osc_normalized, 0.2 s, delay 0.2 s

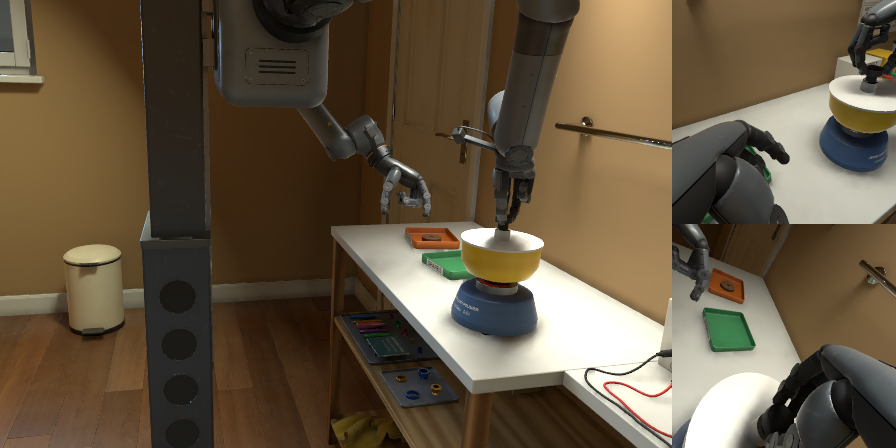R 496 -64 981, 0 1 -100, 68 73 1, 24, tips 15 25 123, 25 66 125, 6 65 124, -14 43 57. L 387 189 929, -15 -52 -84, -98 17 7, 53, tips 17 1 124, 28 -93 125, 6 -44 75, -13 -40 67. Base. Camera -82 -1092 1248, 23 94 -25, 97 -22 3

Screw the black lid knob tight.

[-0.006, -0.014, -0.001, -0.004, 0.016, -0.657, 0.80, 0.008, 0.002, -0.006, 0.000, 0.000, 0.000, 0.000, 0.000, 0.000, 0.000, 0.000, 0.000, 0.000, 0.000, 0.000, 0.000, 0.000, 0.000, -0.10, 0.000, 0.000, 0.000, 0.000, 0.000, 0.000, 0.000, 0.000, 0.000, 0.000, 0.000, 0.000, 0.000, 0.000, 0.000]
